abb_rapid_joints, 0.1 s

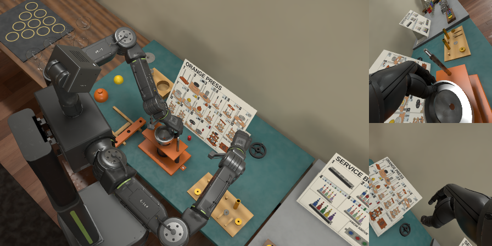R joints 67 83 -61 107 107 -36 -20, 543 -319 378, 34 24 -91, 75 52 42, 19, tips 12 18 104, 13 61 105, 5 36 62, -8 33 56, -18 33 50. L joints 89 16 -113 113 43 -53 73, 417 -78 174, -3 1 -100, -70 71 3, 0, tips 13 -33 104, 20 -44 105, 6 -42 105, -9 -36 47, -18 -35 43. Torso joints 798. Base. Camera -42 -756 1622, 31 42 -85, 84 -54 5
T_ROB_R: MoveAbsJ [67.0,83.3,-61.3,107.2,106.8,-35.9,-20.0], vmax, fine, tool0;
T_ROB_R: g_MoveTo 18.8;
T_ROB_R: Set_thumb [12.4,17.5,104.1];
T_ROB_R: Set_index [12.7,61.5,105.4];
T_ROB_R: Set_middle [5.0,36.3,62.2];
T_ROB_R: Set_ring [-8.4,33.4,55.6];
T_ROB_R: Set_little [-18.0,32.9,50.0];
T_ROB_L: MoveAbsJ [89.1,15.7,-112.6,113.3,43.3,-52.7,73.0], vmax, fine, tool0;
T_ROB_L: g_MoveTo 0.0;
T_ROB_L: Set_thumb [13.3,-33.3,103.8];
T_ROB_L: Set_index [20.5,-43.5,105.0];
T_ROB_L: Set_middle [5.5,-41.6,105.0];
T_ROB_L: Set_ring [-8.5,-36.2,47.1];
T_ROB_L: Set_little [-18.2,-34.7,42.8];
Set_torso [798.1];
Set_base [0.0,0.0,0.0];

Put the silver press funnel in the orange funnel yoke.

T_ROB_R: Set_thumb [12.5,17.4,104.2];
T_ROB_R: Set_index [12.7,61.2,105.3];
T_ROB_R: Set_middle [4.9,36.6,61.8];
T_ROB_R: Set_ring [-8.5,33.4,55.0];
T_ROB_R: Set_little [-17.8,32.9,50.1];
T_ROB_L: MoveAbsJ [87.5,15.3,-113.2,112.1,41.9,-52.1,72.8], vmax, fine, tool0;
T_ROB_L: Set_thumb [17.5,-67.8,81.6];
T_ROB_L: Set_index [14.9,-26.1,95.7];
T_ROB_L: Set_middle [2.6,-22.6,91.6];
T_ROB_L: Set_ring [-8.7,-36.0,46.8];
T_ROB_L: Set_little [-17.9,-34.7,42.8];
Set_base [0.2,0.2,0.0];
